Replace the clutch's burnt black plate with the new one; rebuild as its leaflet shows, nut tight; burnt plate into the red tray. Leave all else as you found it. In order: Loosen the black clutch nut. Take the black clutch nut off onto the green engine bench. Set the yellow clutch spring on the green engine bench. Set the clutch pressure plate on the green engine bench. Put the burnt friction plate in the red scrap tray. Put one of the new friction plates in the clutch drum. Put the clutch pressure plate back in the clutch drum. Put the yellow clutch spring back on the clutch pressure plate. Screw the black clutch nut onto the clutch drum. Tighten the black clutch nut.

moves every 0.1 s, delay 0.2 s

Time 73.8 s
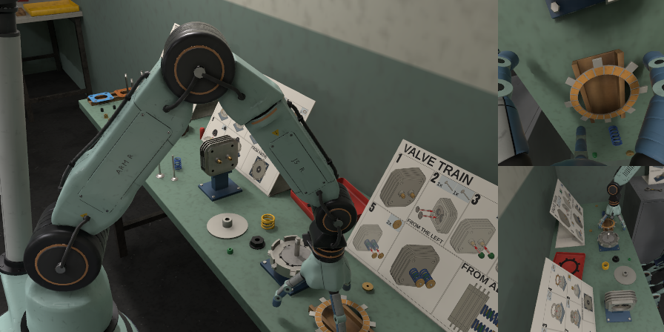C529 R541680427500600499598500481142t500409641i578545641m421546641e486549423

R500503500t500512505i491495505m511494505
Ri491495503m508495502
Ri503503499m497503499
R500500500t500502500
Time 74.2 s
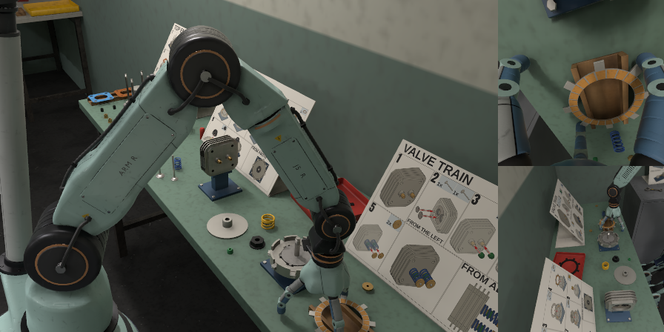C529 R541682427500600499598500481142t500422646i573541645m428540645e487550424

R501500500t500493498i491496504m509497503
Rt500497499i484491506m516491505
R501500500t500500501i481489506m518490505
R501500500
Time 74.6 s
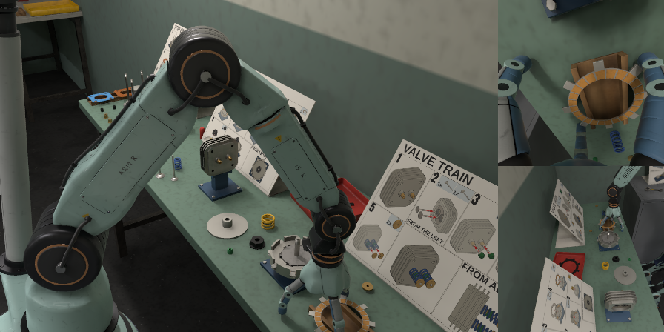C529 R541682427500600499598500481142t500418646i573540645m429539645e488550424

R501500500t500503501m516495504
R501496499
R500491500
R500486500
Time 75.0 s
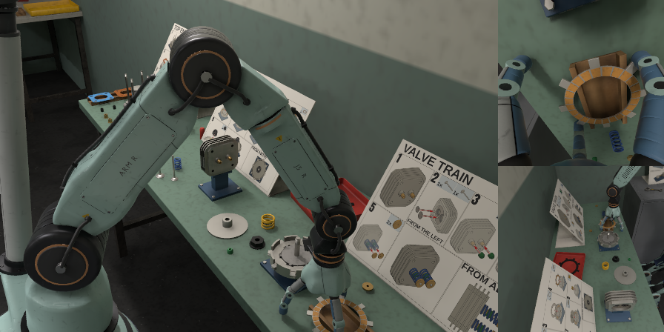C529 R541681427500600499598500481142t500422647i572536646m429536646e487550423

R500484500
R500484500
R500487500
R500493500
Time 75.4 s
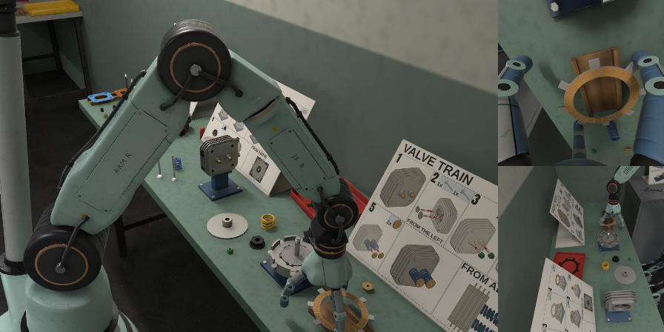C529 R541674427500600499598500481142t500422647i572536646m429535646e483547423

R500498500
hold
hold
R500490500
R499478502
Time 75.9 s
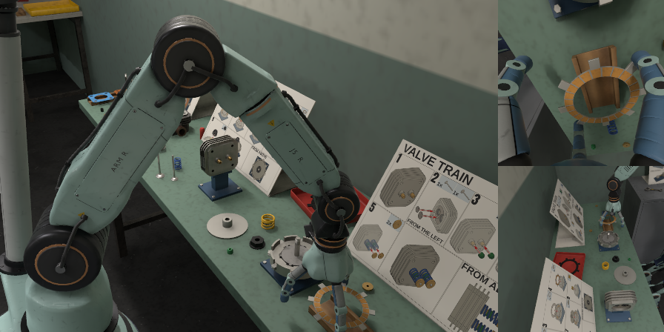C529 R541673427500600499598500481142t500422647i572536646m429535646e482546423

R495467509
R491463519
R485473533
R480488543
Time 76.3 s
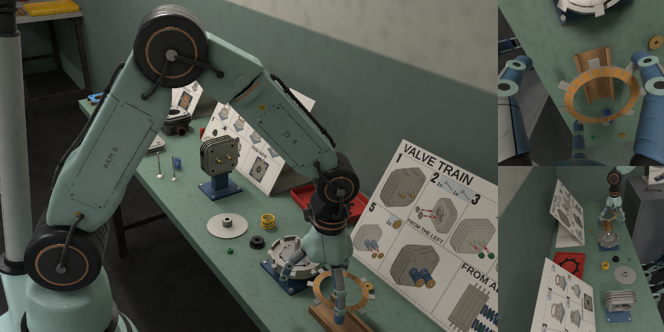C529 R539660431500600499598500481142t500422647i572536646m429535646e473540423

R477497549501500501500
R477500549
R477501549
R478504547
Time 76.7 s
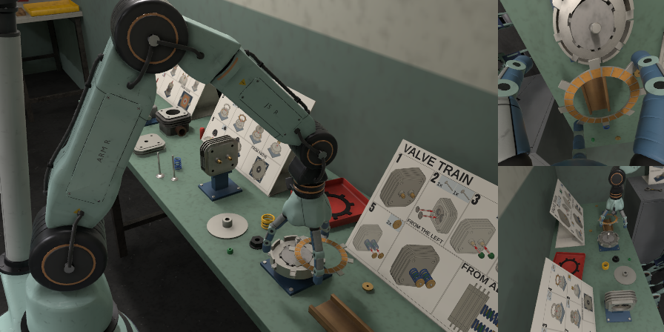C529 R528656454500600499598500481142t500422647i572536646m429535646e467538428

R484518534
R491532520
R497532509
R499522503
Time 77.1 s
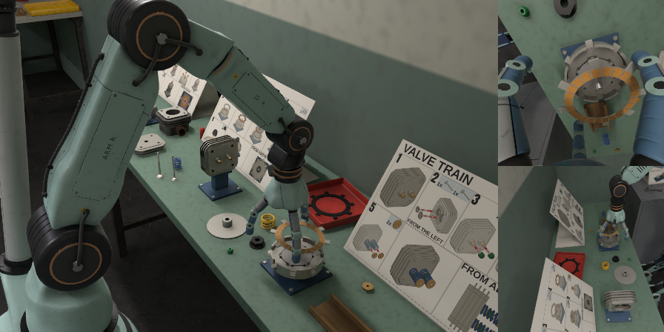C529 R522664466500600499598500481142t500422647i572536646m429535646e469541434

R499511500
hold
hold
hold
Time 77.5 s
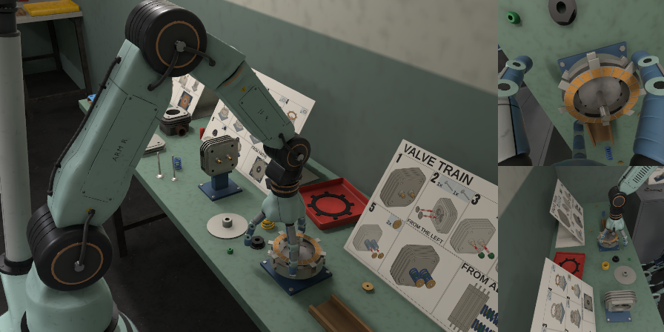C529 R522670467500600499598500481142t500422647i572536646m429535646e472543436

R501501499
R501503499
R500504500
R500504500
R500504500
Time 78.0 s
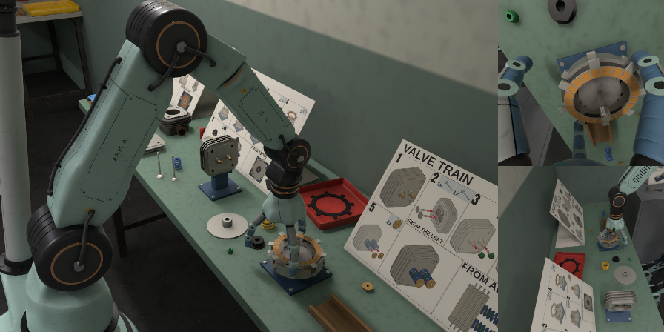C529 R522671467500600499598500481142t500422647i572536646m429535646e473543436

R500504500
R500504500
R500505500
R500504500
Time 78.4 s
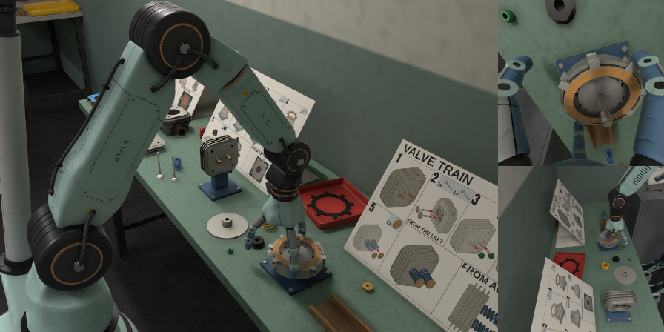C529 R522673467500600499598500481142t500422647i572536646m429535646e474544437

hold
hold
R500502500
R500504500
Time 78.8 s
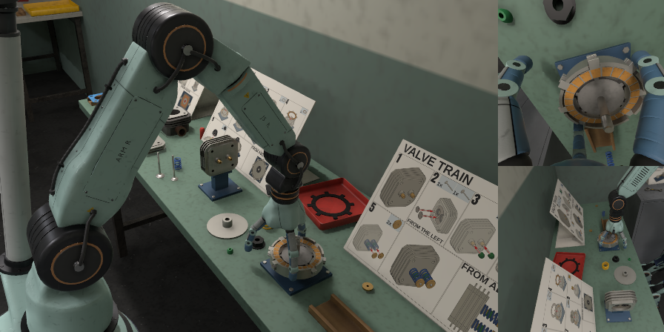C529 R522674467500600499598500481142t500422647i572536646m429535646e474545437

hold
Ri485495504m515495504
R500500500t500497499i490498503m510498503
Rt500493497i498503500m501503500
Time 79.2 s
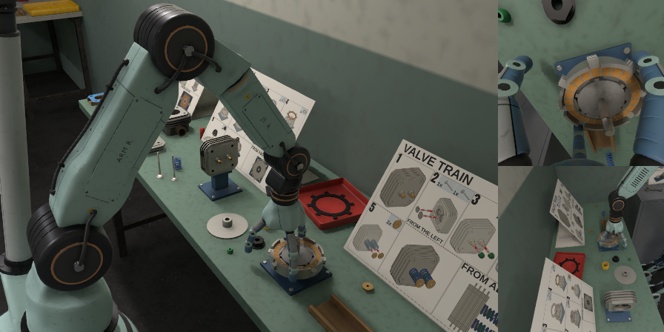C529 R522675467500600499598500481142t500422647i572535646m429535646e475545438

R500500500t500490497i504506498m495507498
Rt500492497i505507497m494507497
Ri504507497m495508497
Ri501505499m498504499
Ri500502500m500502500
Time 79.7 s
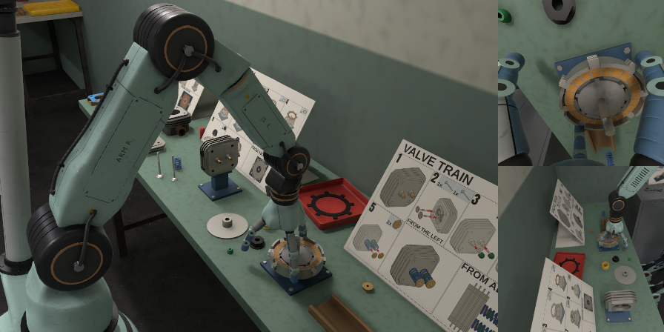C529 R522675467500600499598500481142t500412644i576541644m424541644e475545438

R500495500
R500486500
R499475500t500514504i490494504m511494504
R499464500500499500500t500513504i488493504m512493504
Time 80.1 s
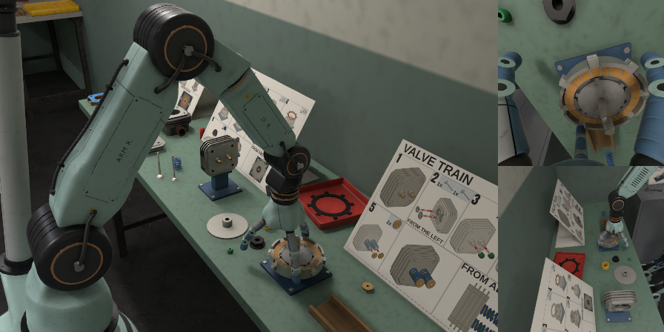C529 R522673467500600499598500481142t500412643i577544643m423544643e473544437

R495462505500496500500i490494503
R488471515500490501500i488493501m511493501
R482484522500486501500i490494500m510494500
R480494525500484500500t500502500i491495500m510495500
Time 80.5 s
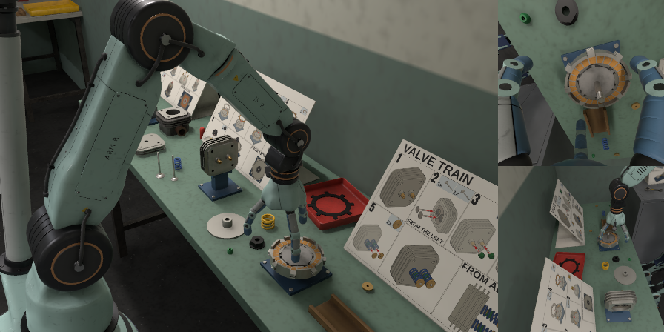C529 R520657470500600500599500488133t500425647i564537647m436537647e464538433

R479499525500483500500t500509500i491495500m509495500
R478500525500482501500t500510500i491495500m510495500
R479501525500482501500t500510500i491495500m510494500
R479501525500483500500t500509500i491495500m510494500
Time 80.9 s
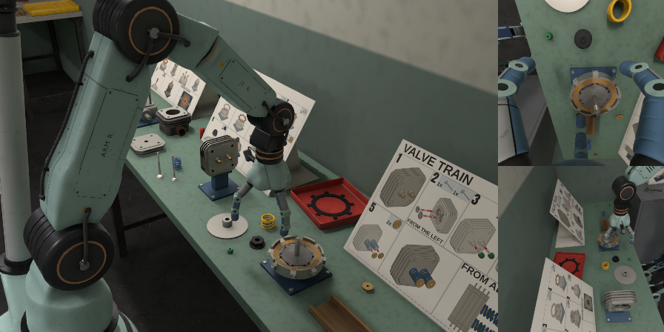C529 R510656480500600499599500514109t500432647i552530647m448530647e461538435

R479500525500483500500t500508500i490494500m510494500
R479500524501483501500t500508500i490494500m510494500
R479500524501483501500t500509500i490494500m510494500
R479500525500483501500t500510500i490494500m511494500
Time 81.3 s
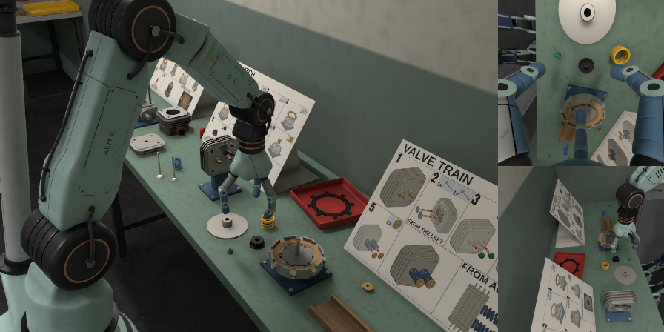C529 R502656490500600499593500537088t500442647i542524647m459524647e459538438

R480501525500483500500t500509500i490494500m509495500
R482505522501483500500t500511499i495497499m505497499
R485509518501483501500t500512499i496498499m503498499
R489515513500483501500t500512500m502499500
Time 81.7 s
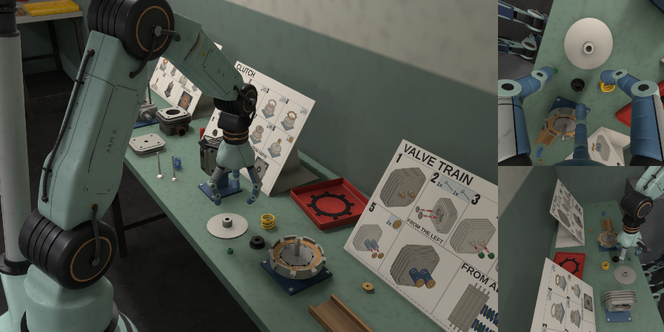C529 R493656501500600499580501560062t500453647i531518647m470517647e458539443

R493521508500484500500t500502499i495497499m505497499
R497525504501485500500t500511497i483490494m517490494
R499523501501486500500t500504499i497498499m503498499
R500518500500490500500t500513497i489494496m511494496
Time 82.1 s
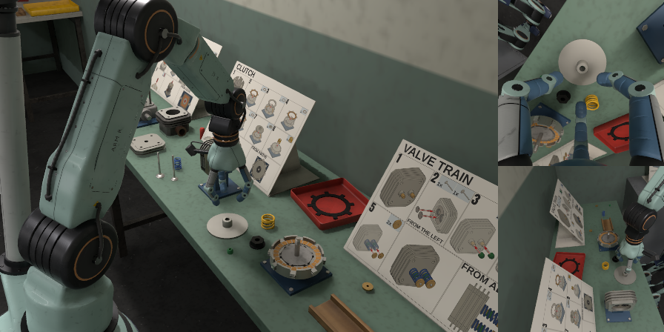C529 R488664506500600499563501578049t500464646i527515646m474515646e460543449

R500512500500494500500t500499502i509505503m490506503
hold
hold
Rm496502501
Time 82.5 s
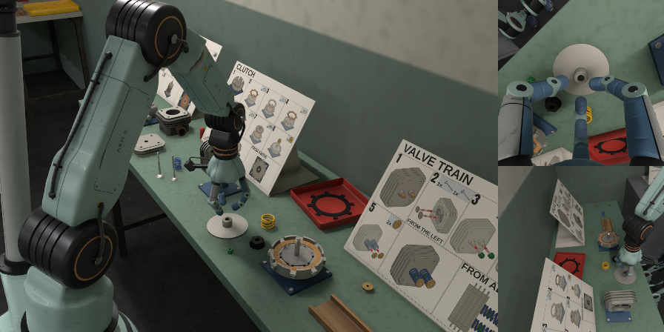C529 R488671506500600499551501586035t500472645i521512644m479512644e461545452

Rt500499500
R501503500t500502500i498499500m502499500
R501509500t500507498i492496498m508496498
R501515500t500503499i497499499m503498499
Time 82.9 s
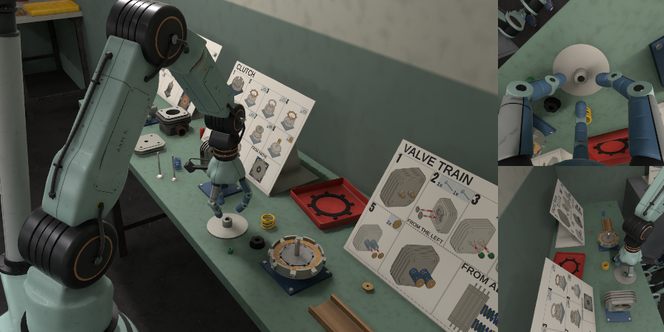C529 R488671506500600499551501586047t500469647i527516646m473516646e462545452

R501518499t500499501i501501501m499500501
R500517500t500497501
R500514500
R500509500t500510500i492495500m509495500
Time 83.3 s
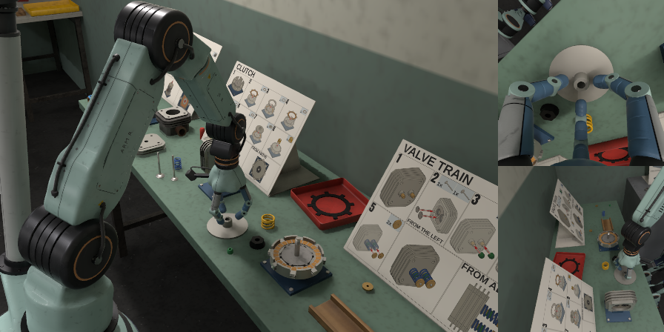C529 R489678506499600499551501586043t500471647i525515646m475514646e464549456

R500505500t500512500i490494500m511494500
R500502500t500511500i490494500
Rt500505498i493496497m507496497
Rt500511494i485491491m515492491
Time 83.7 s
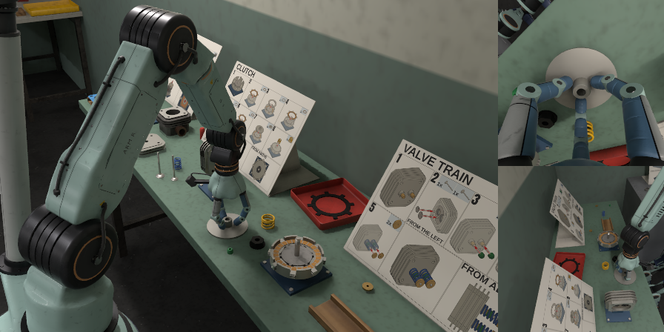C529 R489681506500600499551501586024t500481647i518510647m483510647e465550458

Rt500518490i477486485m523487485
Rt500519490i477486485m523487485
R500497500t500519490i476487485m523486485
R500493500
